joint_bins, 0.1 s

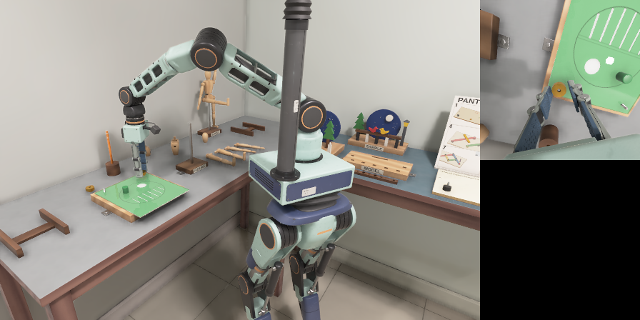R joints -80 53 -37 80 35 58 154, 351 492 940, 0 1 -100, -88 48 0, 38. Torso joints 409. Base. Camera -760 610 1438, 83 -40 -40, -43 -90 1

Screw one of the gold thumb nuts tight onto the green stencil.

134 125 137 128 120 126 92 82 128 128 128 128
